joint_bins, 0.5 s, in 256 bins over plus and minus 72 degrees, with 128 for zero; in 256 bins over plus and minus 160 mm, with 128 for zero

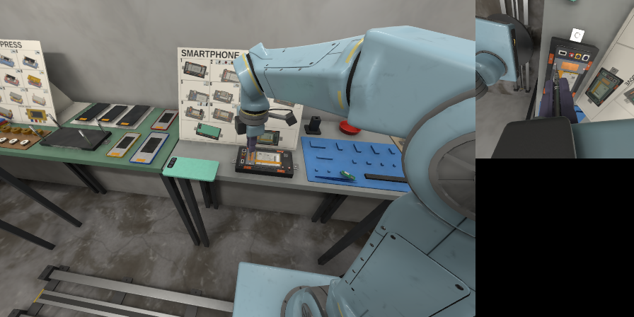R joints -13 4 22 103 -27 87 -104, 384 210 100, 0 0 -100, 92 40 0, 7. Torso joints 258. Base. Head 8 46. Camera 19 196 427, 69 10 -72, 14 -99 0

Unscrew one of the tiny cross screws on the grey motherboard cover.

128 128 128 127 128 128 128 0 128 128 128 128 128 128
